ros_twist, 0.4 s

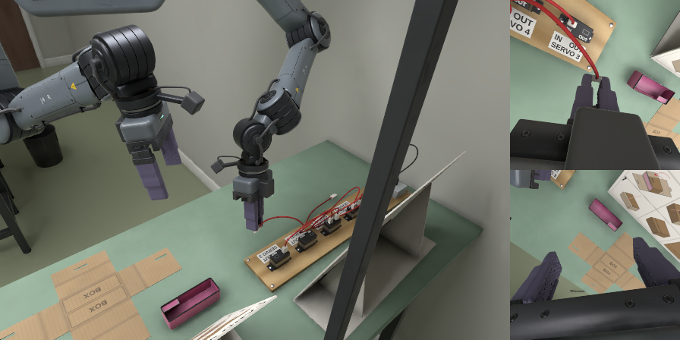R 374 78 338, 10 14 -99, 95 -32 5, 94. L 336 257 130, 29 -5 -95, 62 -75 23, 11. Base. Camera 878 81 708, -76 25 -60, 29 96 2

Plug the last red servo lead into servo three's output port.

right_twist: {linear: {x: 0.000, y: 0.000, z: 0.000}, angular: {x: 0.00, y: 0.00, z: 0.00}}
right_gripper: {position: 0.094}
left_twist: {linear: {x: 0.051, y: 0.063, z: -0.033}, angular: {x: 0.54, y: -0.26, z: -0.43}}
left_gripper: {position: 0.000}
cmd_vel: {linear: {x: 0.000, y: 0.000}, angular: {z: 0.000}}
